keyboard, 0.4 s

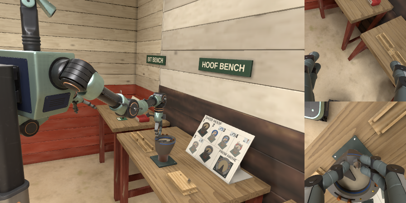R 56 495 1241, 0 100 0, 24 0 97, 18, tips 0 -19 145, 12 17 147, -12 17 146. L -456 395 1395, 33 75 58, 95 -25 -21, 126, tips 0 75 145, 12 -74 147, -12 -74 147. Base. Camera 675, 1 22 97, 100 -4 0

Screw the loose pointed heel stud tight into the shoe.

R> d3 w1 q46 L> x1
